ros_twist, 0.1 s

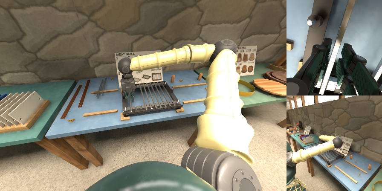R 588 -218 77, 0 0 -100, -35 -94 0, 21. Base. Head -31 41. Camera 123 -45 521, 65 -39 -65, -52 -86 0

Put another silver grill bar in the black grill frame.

twist: {linear: {x: 0.057, y: 0.021, z: 0.177}, angular: {x: 0.00, y: 0.00, z: 0.00}}
gripper: {position: 0.021}
cmd_vel: {linear: {x: 0.000, y: 0.000}, angular: {z: 0.00}}
head: {pan: 0.00, tilt: 0.00}
